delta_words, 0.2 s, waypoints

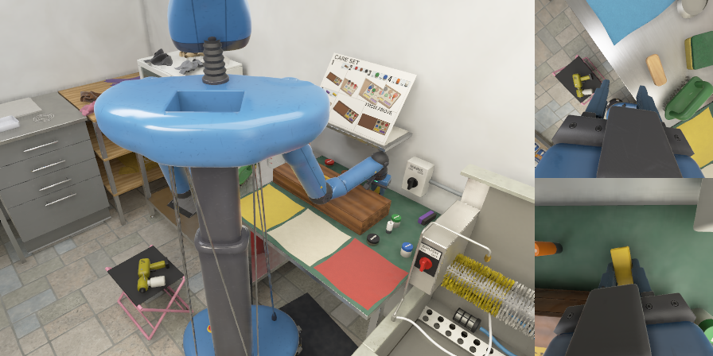R 515 1049 1455, 19 94 29, 80 2 -60, 29. L -328 941 1633, 2 94 35, 100 0 -5, 50. Base. Camera 1949, 0 56 83, 100 0 0

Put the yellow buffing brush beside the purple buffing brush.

R right 21 near 28 cw 5 close 5 L right 0 B500500500
